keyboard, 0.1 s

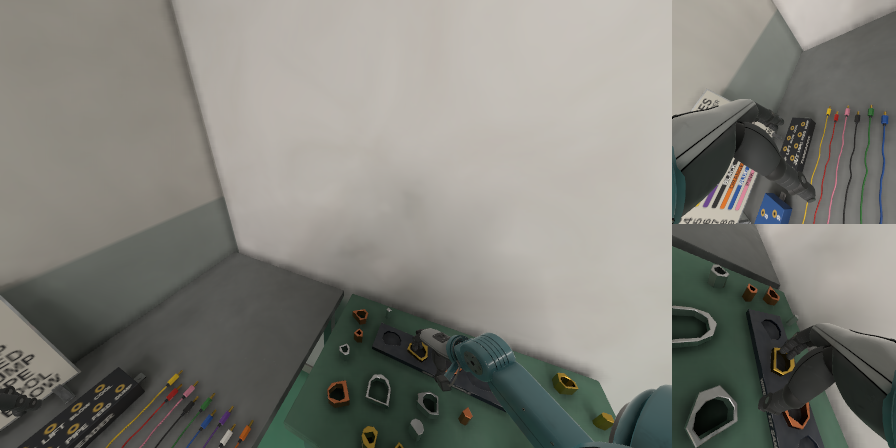R 249 628 343, 2 100 0, -27 0 96, 74, tips 15 2 125, 24 92 126, 7 92 126. L -471 433 113, 0 100 0, 42 0 -91, 96, tips 15 12 123, 21 -106 124, 4 -106 125. Base. Head -25 30. Camera 690, 0 50 87, 100 0 0

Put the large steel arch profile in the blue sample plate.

R> a19 f1 s5 q8
